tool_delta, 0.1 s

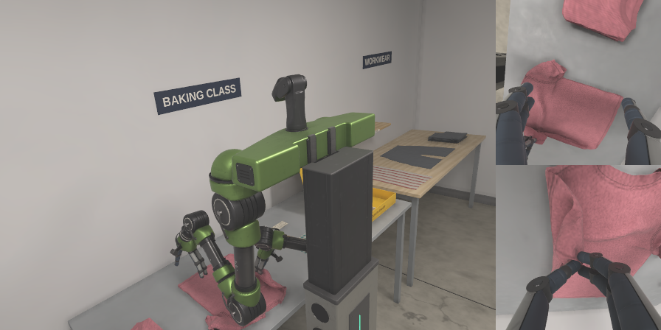R -41 936 1266, -30 95 11, -52 -7 -85, 0, tips 0 -5 146, 12 7 147, -12 5 147. L -320 798 1131, -3 100 -3, -83 -1 56, 126, tips 0 75 146, 12 -74 146, -12 -74 146. Base. Camera 1040, -3 32 95, 99 10 0

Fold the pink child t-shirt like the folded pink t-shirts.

R497534518498500500500t500525485i500480490m500482491 L503502501500499499500t500500500i500500500m500500500 B500500500
